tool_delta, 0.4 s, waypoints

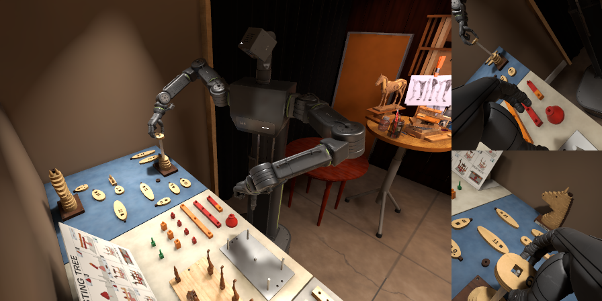R -377 566 1141, 18 97 -17, -66 -1 -75, 37, tips 12 14 104, 21 66 106, 6 63 105, -8 36 47, -19 35 43. L 67 587 633, 1 100 0, 51 0 -86, 55, tips 13 -5 104, 20 -73 105, 5 -73 105, -8 -34 55, -18 -33 50. Base. Camera 789, -1 51 86, 100 2 0

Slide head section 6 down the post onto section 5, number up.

R496499514500500500486t504527493i498484497m499489497r500500501l500500500 L500500500500500500501t500500500i500501500m500501500r500500500l500500500 B500500500
